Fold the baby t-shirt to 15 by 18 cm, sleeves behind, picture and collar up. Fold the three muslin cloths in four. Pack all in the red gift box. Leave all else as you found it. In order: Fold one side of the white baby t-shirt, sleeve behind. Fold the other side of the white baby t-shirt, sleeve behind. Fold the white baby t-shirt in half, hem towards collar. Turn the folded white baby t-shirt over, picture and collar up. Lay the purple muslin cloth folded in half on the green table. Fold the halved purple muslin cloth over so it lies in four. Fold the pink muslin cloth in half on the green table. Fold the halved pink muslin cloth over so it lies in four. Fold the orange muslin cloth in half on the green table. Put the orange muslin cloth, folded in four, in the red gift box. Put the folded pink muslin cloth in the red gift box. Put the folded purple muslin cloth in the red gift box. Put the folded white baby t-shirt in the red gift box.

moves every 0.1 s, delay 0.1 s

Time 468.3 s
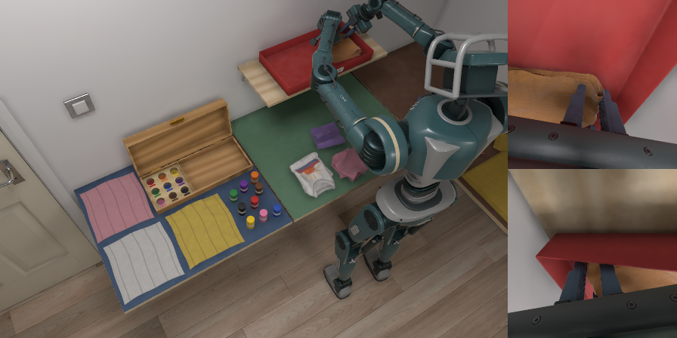C557 R598801619455588515548538421020e672759554 L579801608508588547453462580020e562757509

R495490508504500503500 L495491508504500503500
R498487504 L498487504
R499485500 L500485500
R500484497 L500484497
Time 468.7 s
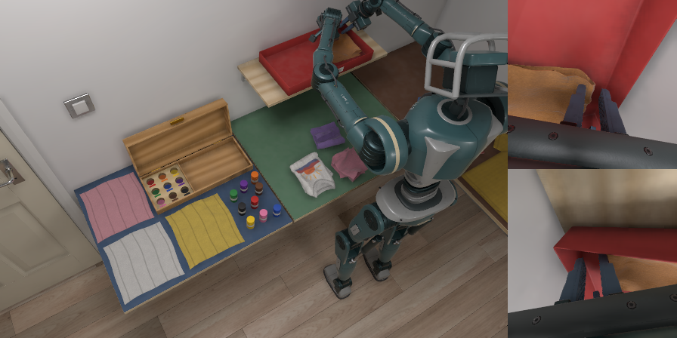C557 R596797622452586519546543423020e669757553 L578797611506586551454457578020e563756509

R501485497499500499500 L500484496499500499500
R502486496 L501486496498500499500
R501488493498500499500 L501488494498500499500
R503489493497501498500 L502489492498500499500e496489498
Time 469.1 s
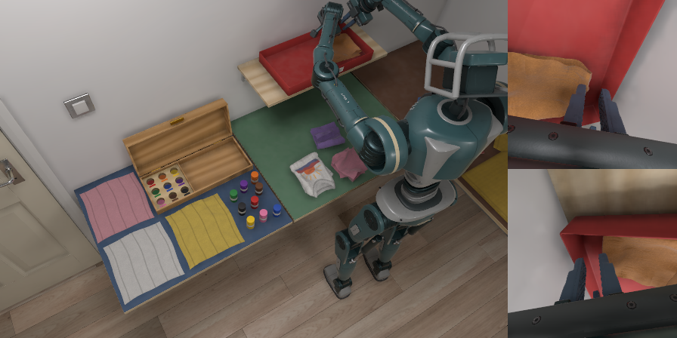C557 R597791620453586518547542422020e669754552 L578791609506587550454459578020e563753509

R502489491497500498500 L502489490497499498500
R503489490497500498500 L501489489497499498500
R505491489496500498500 L502490488496500497500
R505491488496500498500 L503491487496500497500
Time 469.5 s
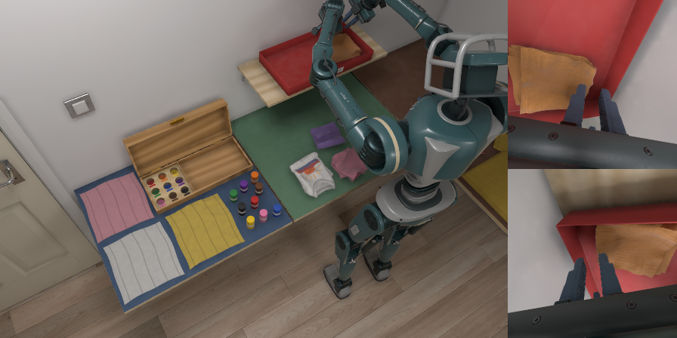C557 R598786617456588514548537420020e671752553 L579786605508588546452463580020e561749507

R505492486496500497500e510495503 L503492485495500497500
R506493485495500497500e509493503 L503493484495500497500
R505495487496500497500 L502495486496500498500
R504497491497500498500 L502497490497500499500
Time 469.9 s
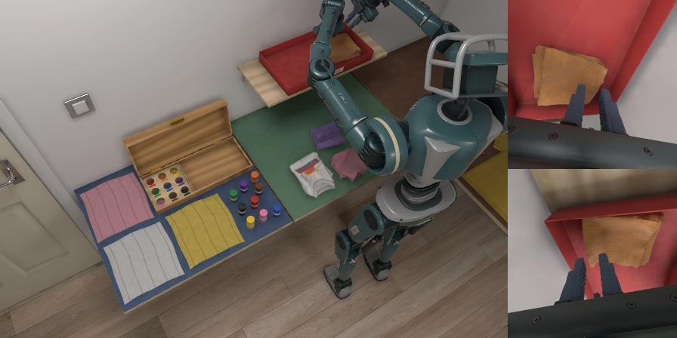C557 R600782611459591509549530418020e675750555 L580782599512591540451470582020e558747505

R502498496 L501499495
hold
L500500500
hold
R500500498499500500527 L501500498500500499538
